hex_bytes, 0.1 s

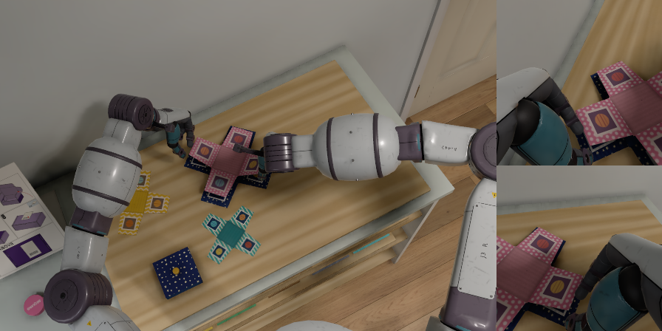R -64 1244 598, -28 94 -18, 26 25 93, 12, tips 22 36 154, 23 81 155, 9 54 93. L -289 1246 677, 10 94 -32, -36 -27 -89, 11, tips 22 -36 153, 23 -80 155, 8 -54 93. Base. Camera 1342, -8 90 44, 100 9 0

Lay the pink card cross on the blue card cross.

80280B828800800800E7F8008008008008008008008008007ED80181F800800800E78800800800800800800800800800800800800
